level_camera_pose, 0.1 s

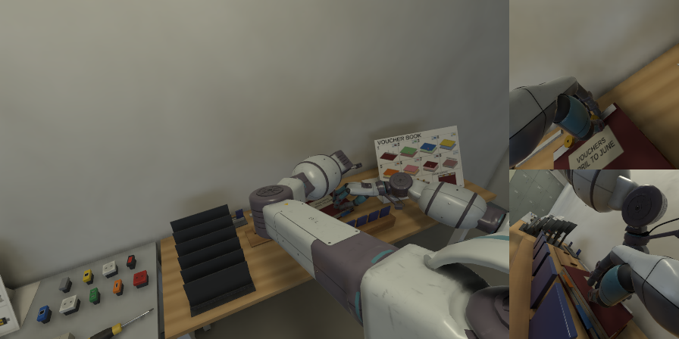R 301 756 799, -57 81 13, -79 -58 18, 5, tips 21 46 153, 33 71 155, 9 72 154. L 258 756 916, -2 100 0, 30 1 -95, 11, tips 30 -42 153, 34 -72 155, 8 -74 155. Base. Camera 822, -6 55 83, 99 10 0
R575689450443581513421442518005t500500500i500500500m500500500 L564689479498600500530501405011t500500500i500500500m500500500 B500500500

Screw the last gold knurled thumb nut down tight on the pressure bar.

R575691450443581513421442518018t499488503i501500501 L564690479498600499513499401000t484473488i497514495m500514494
